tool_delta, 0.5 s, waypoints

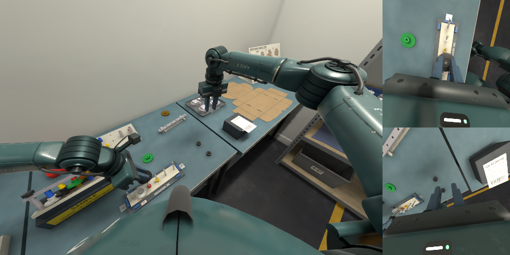R 88 341 479, 1 100 0, 93 -1 36, 26. L -164 420 200, 32 92 22, 57 -1 -82, 17. Base. Camera 543, 0 70 72, 100 0 0

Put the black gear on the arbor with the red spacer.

R500500500 L492500519500500500484 B500500500
